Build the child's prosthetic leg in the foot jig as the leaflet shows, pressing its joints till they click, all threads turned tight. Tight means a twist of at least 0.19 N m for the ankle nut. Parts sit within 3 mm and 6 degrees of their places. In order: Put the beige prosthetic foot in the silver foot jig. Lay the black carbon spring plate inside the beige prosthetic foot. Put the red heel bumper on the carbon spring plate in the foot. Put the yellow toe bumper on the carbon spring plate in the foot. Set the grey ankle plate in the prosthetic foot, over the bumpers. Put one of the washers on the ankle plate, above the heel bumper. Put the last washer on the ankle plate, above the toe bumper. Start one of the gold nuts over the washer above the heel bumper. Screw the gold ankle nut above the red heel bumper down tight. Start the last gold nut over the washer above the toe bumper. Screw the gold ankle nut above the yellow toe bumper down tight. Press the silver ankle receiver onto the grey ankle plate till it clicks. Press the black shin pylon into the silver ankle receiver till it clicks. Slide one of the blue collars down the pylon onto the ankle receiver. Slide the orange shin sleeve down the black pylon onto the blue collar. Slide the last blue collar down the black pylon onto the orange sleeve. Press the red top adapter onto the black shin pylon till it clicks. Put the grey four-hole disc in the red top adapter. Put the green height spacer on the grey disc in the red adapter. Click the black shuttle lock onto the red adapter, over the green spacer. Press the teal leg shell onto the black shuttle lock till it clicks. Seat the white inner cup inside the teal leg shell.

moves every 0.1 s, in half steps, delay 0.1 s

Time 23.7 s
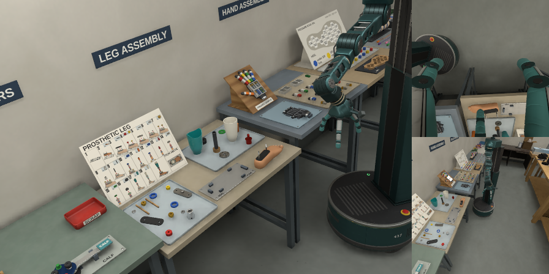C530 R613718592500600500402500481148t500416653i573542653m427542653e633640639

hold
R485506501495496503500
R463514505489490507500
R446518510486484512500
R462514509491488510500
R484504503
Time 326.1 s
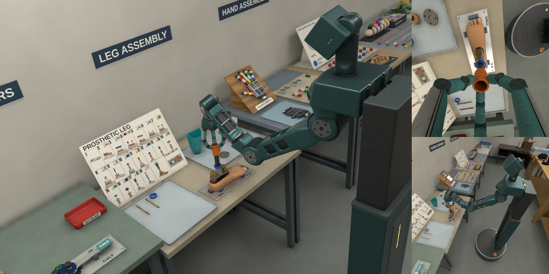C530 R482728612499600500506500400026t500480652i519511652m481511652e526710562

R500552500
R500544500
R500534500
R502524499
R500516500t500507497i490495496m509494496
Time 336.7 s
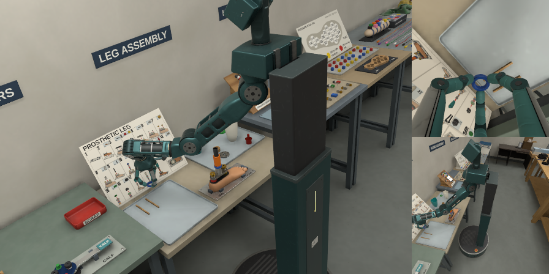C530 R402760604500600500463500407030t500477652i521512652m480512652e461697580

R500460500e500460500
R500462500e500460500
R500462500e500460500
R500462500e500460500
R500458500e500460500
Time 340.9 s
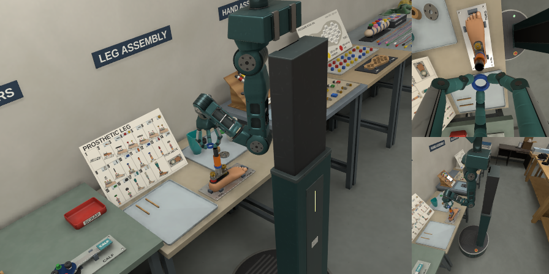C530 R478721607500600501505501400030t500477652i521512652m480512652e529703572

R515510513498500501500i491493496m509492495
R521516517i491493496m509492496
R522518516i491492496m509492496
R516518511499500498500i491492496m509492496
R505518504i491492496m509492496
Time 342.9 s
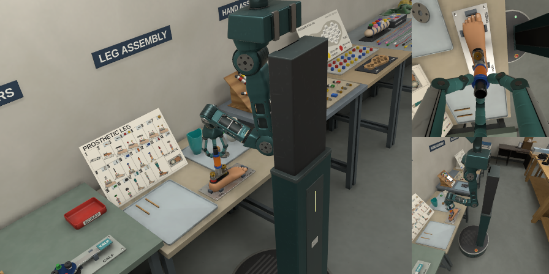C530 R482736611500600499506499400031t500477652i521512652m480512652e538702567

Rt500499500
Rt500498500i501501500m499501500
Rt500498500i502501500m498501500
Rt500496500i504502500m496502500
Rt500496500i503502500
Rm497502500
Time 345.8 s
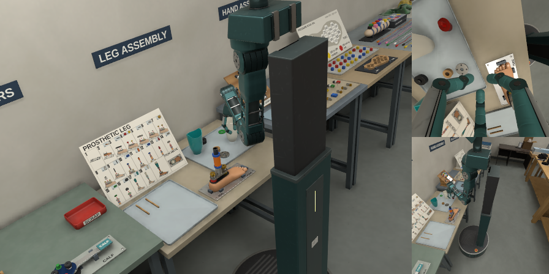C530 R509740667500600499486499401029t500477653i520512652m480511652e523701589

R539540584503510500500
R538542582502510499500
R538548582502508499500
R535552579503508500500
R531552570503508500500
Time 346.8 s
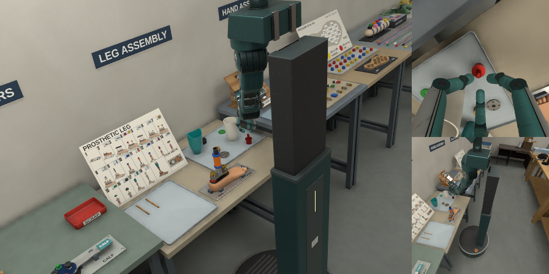C530 R524760699500600499474499404029t500477653i520512652m480511652e524689618

R499500498
hold
hold
hold
R500514503500502500500
R501526504
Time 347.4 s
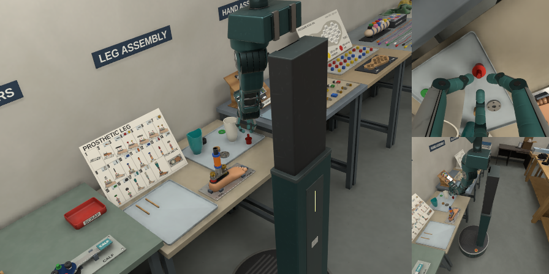C530 R524761699500600500474500404029t500477653i520512652m480511652e524689619

R500536503
R500540503501500502500
R500536503
R500526500
R500512500
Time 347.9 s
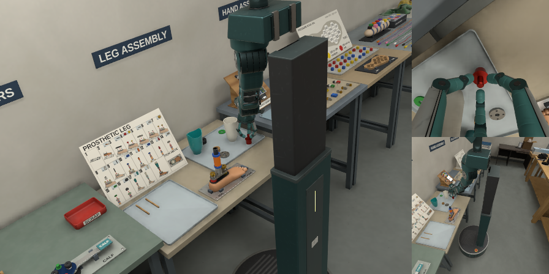C530 R524770700499600500473500404029t500477653i520512652m480511652e524686623

hold
hold
Rt500504500i498499500m502499500
Rt500506500i496497500m504498500
Rt500506500m504497500
Rt500506500i495497500m504497500
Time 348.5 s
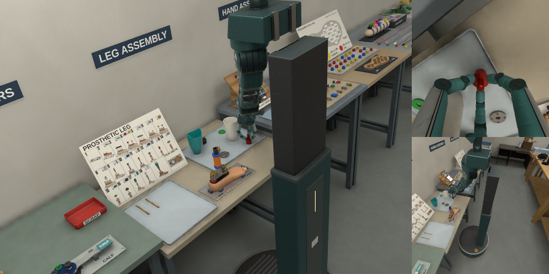C530 R524771700499600500473500404023t500481653i518510653m482510653e524686624

Rt500506500i495497500m504497500
Rt500506500i495497500m505497500
Rt500506500i495497500m505497500
Rt500501500i499500500m505497500
Rt500506496i493496496m506496496
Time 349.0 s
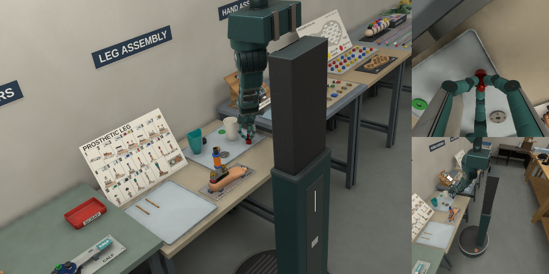C530 R524771700499600500473500404011t500488654i513507654m487507653e524686623

Rt500514492i483490489m516491489
Rt500520488i476486483m522487483
Rt500516491i481489487m518490488
Rt500515492
hold
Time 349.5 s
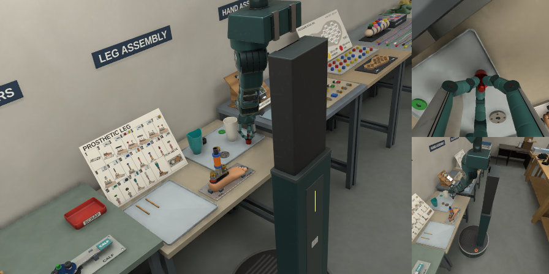C530 R524771700499600500473500404008t500490652i512507652m489506652e524686623

Ri481489488
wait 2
R499484498
R498470494
R490464477500498500500
R480460460500496500500
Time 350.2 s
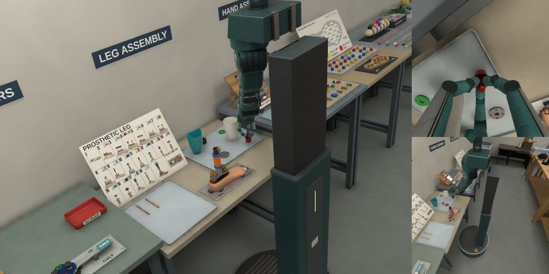C530 R523766698499600500473500404008t500490652i512507652m489506652e524689618

R469456440500494500500i480488487m519489488
R463454428500494500500t500518490i477487484m521488485
R460452425499492498500t500520488i475485482m524487483
R461448426499492498500i474485481m525486482
R461444429498492501500t500520488m525486482
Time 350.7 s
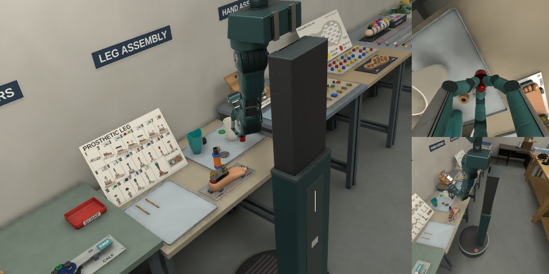C530 R513753680500600501480501402007t500490652i511507652m489506652e522699597

R461444429498492501500m525486482
R461444429498494501500
R464444430498494501500
R466448435497492500500
R470454445499494498500
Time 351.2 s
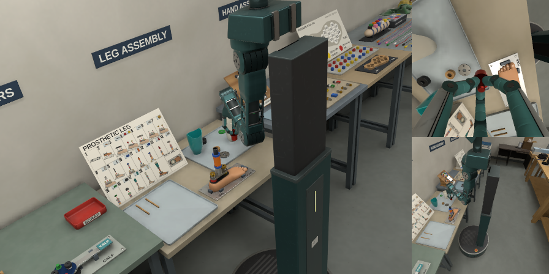C530 R503738660500600501487501401007t500490652i511507652m489506652e523702584

R478468461500496500500
R487482477
R494490492
R497496500
hold
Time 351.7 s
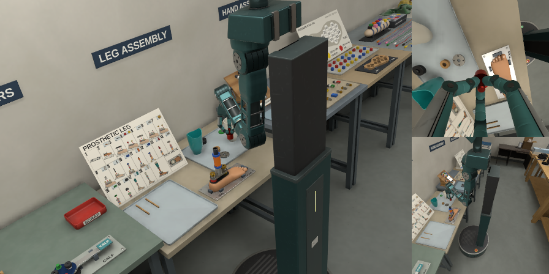C530 R500733654500600501489501401007t500490652i511507652m489506652e523702581

R500500500
hold
R500490500e500488500
R500474500e500474500
R500464500e500464500
R500468500e500466500
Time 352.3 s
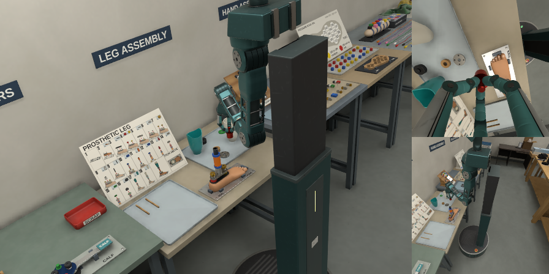C530 R500729654500600501489500401007t500490652i511507652m489506652e523697581

R500480500e500476500
hold
hold
hold
hold
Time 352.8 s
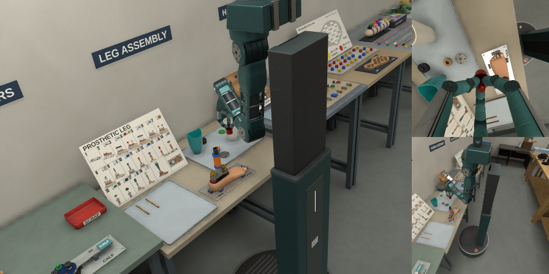C530 R500726654500600500489500401007t500490652i511507652m489506652e523694581

R493490485500498500500
R483482465500496500500
R471472442500492500500
R461464422500490500500
R455462411497490500500
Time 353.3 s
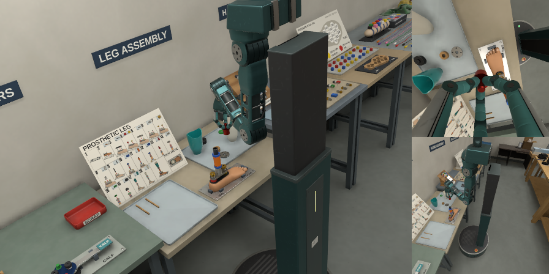C530 R494720642500600501494501400007t500490652i511507652m489506652e525695576

R452468408497490500500
R451476406498490501500m525487482
R453482405498490501500m525487482
R454488410497492500500m525487482
R458494419497492500500m525487482
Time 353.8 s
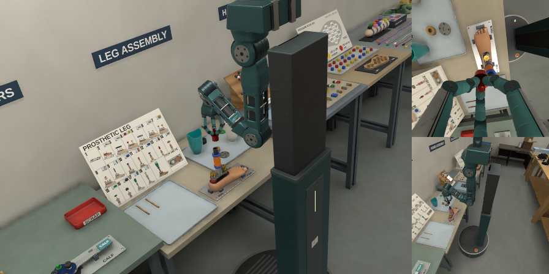C530 R481713617500600501503501400007t500490652i511507652m489506652e527695572

R469500440m525487482
R482502463498496501500i474484481m525487482
R489500483m525487482
Rm525487482
Rm525487482
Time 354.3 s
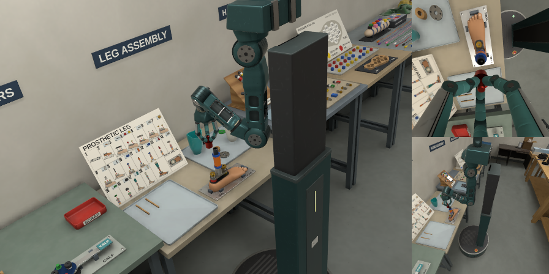C530 R476713608500600500506500400007t500490652i511507652m489506652e528695572

Rm525487482
Rm525487482
Rt501520488m525487482
Rm525487482
Rm525487482
R503500500m525487482
R512506506m525487482
R523512513m525487482
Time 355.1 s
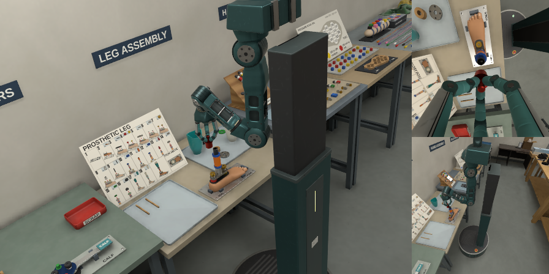C530 R477714608500600500506500400007t500490652i511507652m489506652e529695572

R528516517m526487482
R528518517498500501500m526487482
R517520509t501520488m526487481
R507520502t501520488m526487481
R501518502m526487482
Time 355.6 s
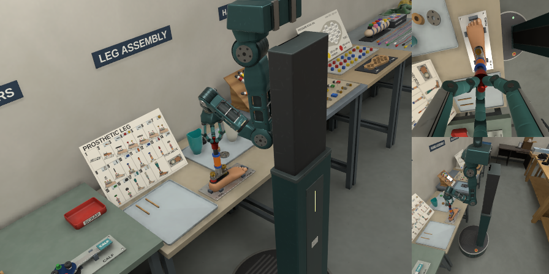C530 R483719611499600499506499400007t500490652i511507652m489506652e535694568

R500514500m526487482
R500508500m526487482
Rm526487482
Rt501520489m526487482
Rt501520489m526487482
Rt501523486i470482476m529485478
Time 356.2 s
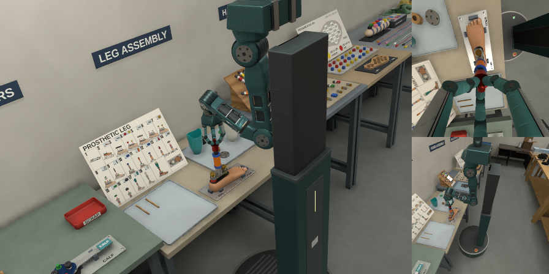C530 R483721612499600499506499400007t500490652i511507652m489506652e536694568

R502508499t501526483i467480471m533483473
R502514499t501527482i466480470m533483472
R503518498t501526482m533483472
R503522498t501526482m533483472
R502522499t501526482m533483472
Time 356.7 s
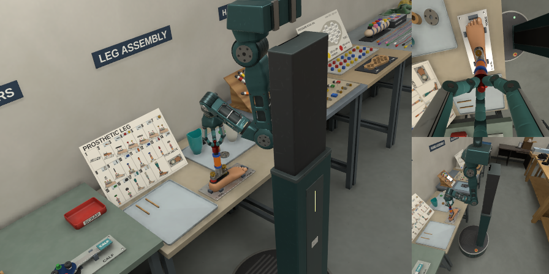C530 R483723612498600500506500400006t500490652i511506652m489506651e537694567

R502526496m533483472
R504528495t500527482i467481472
R503526498
R503522498
hold
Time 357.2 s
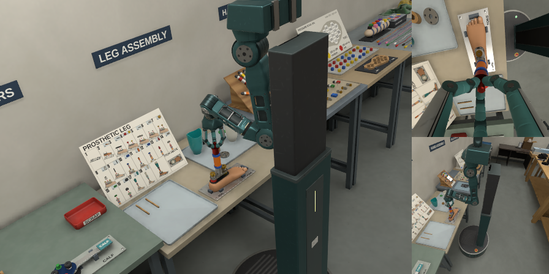C530 R483725612498600500506500400006t500491651i511506651m489506651e538694567

hold
R503516498
R503508498
R502504499498500497500
R502500499t500521487i474485480m526485481
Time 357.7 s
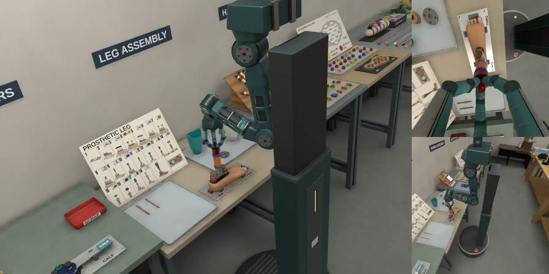C530 R483725612499600499506500400006t500490651i511506651m489506651e538694567

R502500499t500508496i490494495m510494495
Rt500499500i500500501m499500500
Rt500499500i501500500
Rt500499499i501501499m499501499
Rt500499499i502501499m499501499
R500500500t500493500i505503500m496503500
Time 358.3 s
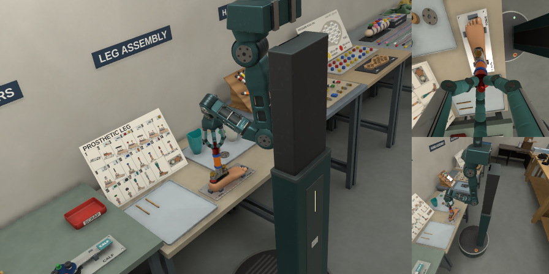C530 R483725612499600499506499400012t500488652i513508652m487508652e538694567

Rt500490500i506503500m493504500
Rt500491501i504502501m495503501
Rt500496501m498501501
Rt500500501
Rt500501500
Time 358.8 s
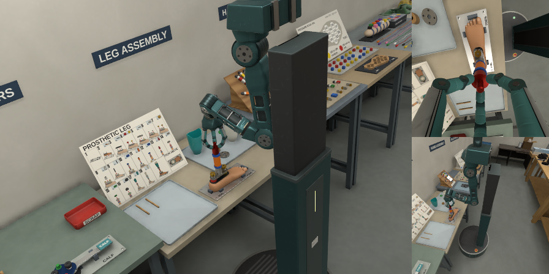C530 R483725612499600499506499400026t500479652i519511653m482511652e538694567

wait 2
R500484500
R500466500t500497500i502501500m497501500
R501456504t500491500i507504500m493504500
R501456512t500487500i512507500m488507500
R503476530t500484500i515509500m485508500
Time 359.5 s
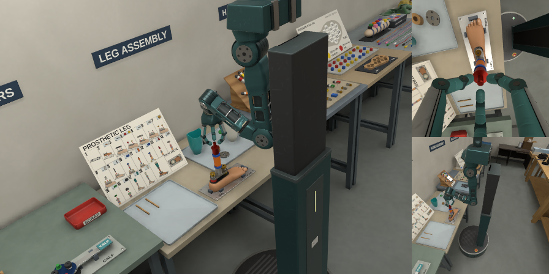C530 R483717612499600499506499400036t500473652i522513653m478513652e533695569

R506502551t500487500i512507500m488507500
R507524572
R508538587
R509548591
R510556588
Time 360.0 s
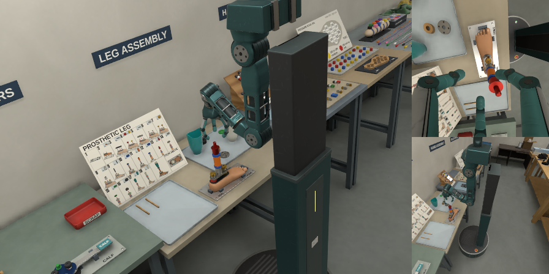C530 R485721630500600498506498400067t500458652i536521653m464521652e526695573

R510562583503498500500
R508566580
R507570575
R507572572
R508574570
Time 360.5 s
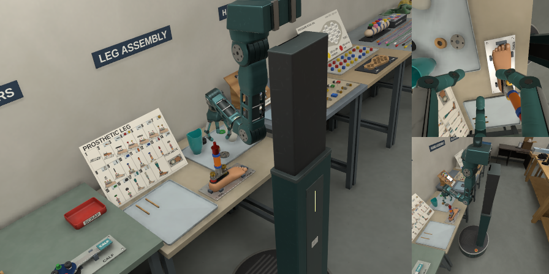C530 R487739652500600498507498400068t500458652i536521653m464521652e522694581

R505578566503500498500
R505582562
R505584559503498500500
R506580554
R505570546
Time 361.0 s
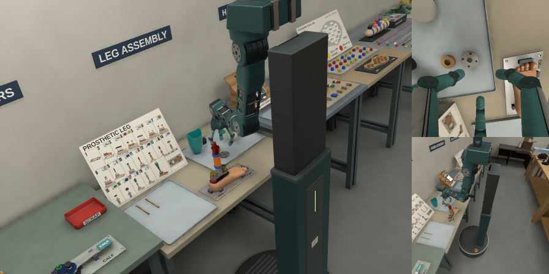C530 R489761670500600499508499400068t500458652i536521653m464521652e517691595

R503550533
R500530520
R500514507
hold
hold
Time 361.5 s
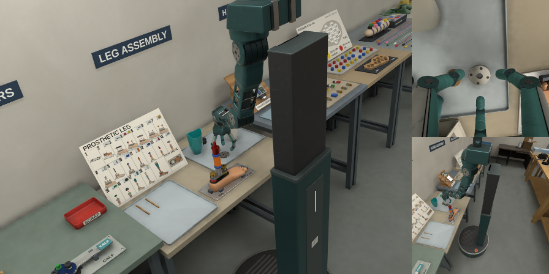C530 R490770676500600500508500400068t500458652i536521653m464521652e515689602

hold
hold
R497514500
R494528499
R496532501
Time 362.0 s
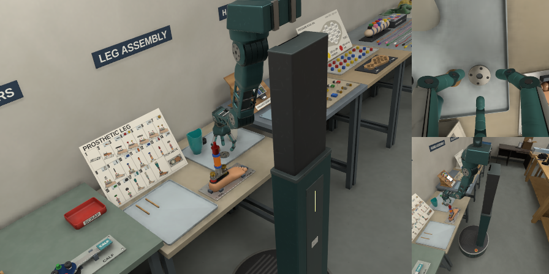C530 R490773676500600500508500400068t500458652i536521653m464521652e514688603

R497530500
R499526498
R498520501
R500512500
R500504500
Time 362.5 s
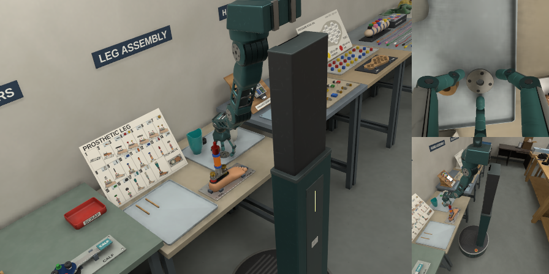C530 R489779676500600500508500400068t500458652i536521653m464521652e512686608

Rt500505500i495497500m505497500
Rt500511500i490494500m509495500
Rt500512500m510494500
Rt500512500i489494500m510494500
Rt500505500i489493499m507496500
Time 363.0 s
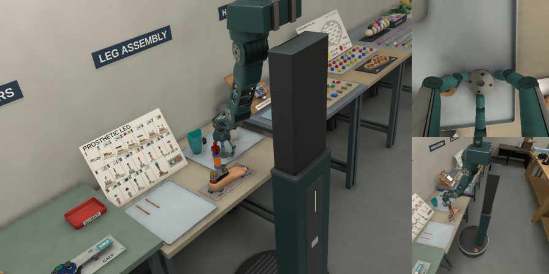C530 R489779676501600500508500400053t500468653i532519653m470517653e512686608

Rt500504498i492496497m506496498
Rt500513494i481489492m518490492
Rt500522490i471484485m528484485
Rt500524489i469483484m530483484
Rt500523490i470483485
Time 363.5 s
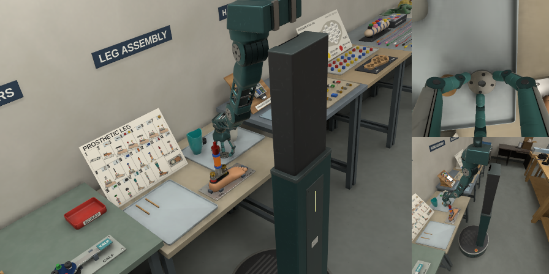C530 R489779677500600500508500400047t500471652i530517652m472516652e512686608

Rt500517493i474485488m524486488
Rt500516493i475486488m524486488
Rt500517492i474485487m525486487
R504502495
R501486494
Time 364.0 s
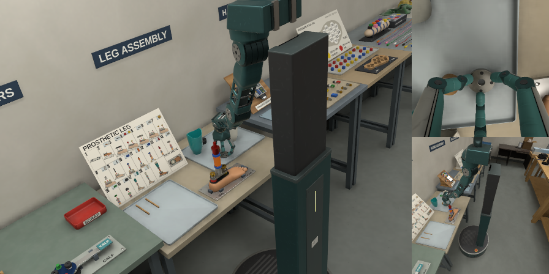C530 R489778677500600500508500400039t500476650i526515651m476514650e512686607

R492464489500502500500
R477446477500506500500
R465436461500510500500
R455430454500514500500
R451430452500514500500
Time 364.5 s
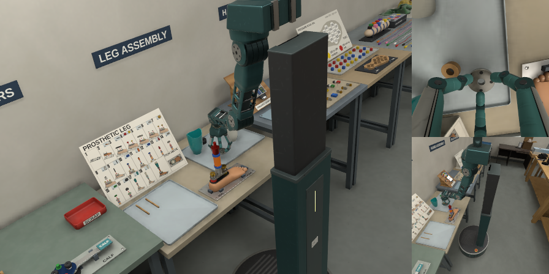C530 R483766670500600500502500400038t500475650i526515651m476514651e514691596

R449430453500514500500
R450428455500514500500
R452426454497516500500
R452424454497516500500
R453422455500514500500
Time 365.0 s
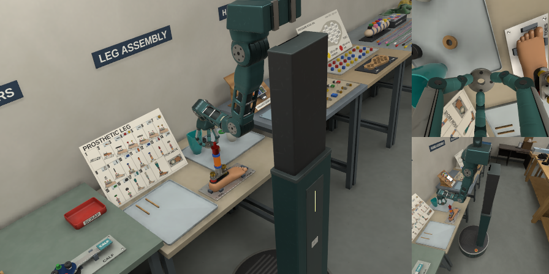C530 R470746657500600501488501401038t500475650i526515651m476514651e511692590

R453424455500514500500
R452424456497514500500
R452424456497514500500
R453424458497514500500
R456426458499514498500
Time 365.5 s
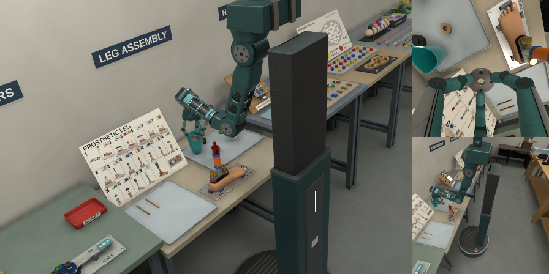C530 R457725645500600501474501403038t500475650i526515651m476514651e502689590

R458432462500512500500
R467448470498510501500
R478466481497506500500
R490482490499504498500
hold
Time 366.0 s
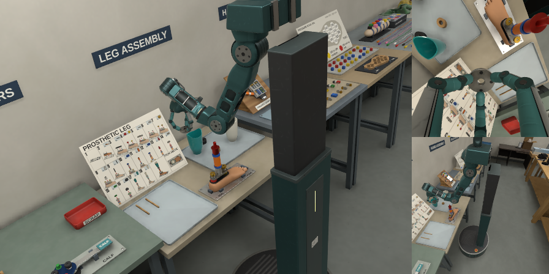C530 R448711636500600500465500406038t500475650i526515651m476514651e493685592

hold
hold
R500500500 B496500500
B485500500
B470500500
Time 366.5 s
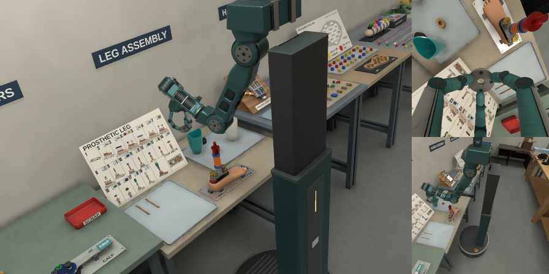C530 R449711635501600500465500406038t500475650i526515651m476514651e494685590

B456500499
B448500499
B446500499
B449500499
B458500499
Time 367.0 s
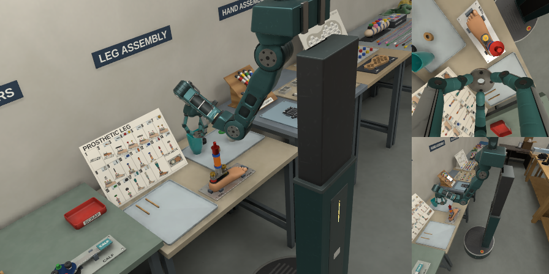C530 R470710615500600501465501406038t500475650i526515651m476514651e514685571

B471500500
B486500500
hold
hold
hold
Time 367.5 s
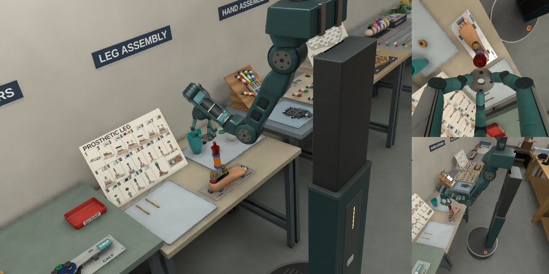C530 R475710611500600500465500406038t500475650i526515651m476514651e519685566

hold
hold
hold
hold
hold
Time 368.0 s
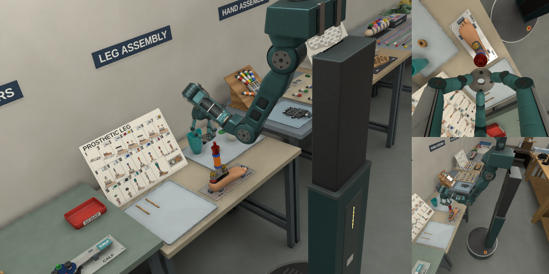C530 R475710610500600500465500406038t500475650i526515651m476514651e519685566

R497506502
R497510502
R498510501
R498508501
hold
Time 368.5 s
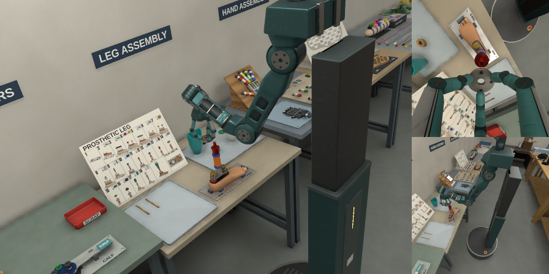C530 R475713611500600500465500406038t500475650i526515651m476514651e519685566

hold
hold
R500500500
hold
hold
R508502501498504501500
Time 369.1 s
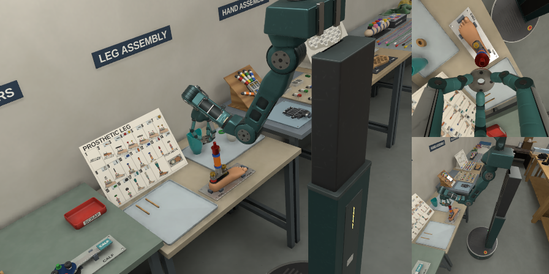C530 R475713611500600500465500406038t500475650i526515651m476514651e519685566

R517506502498510501500
R527508502498518501500
R534510502500524500500
R528510501500520500500
R518510501499512498500
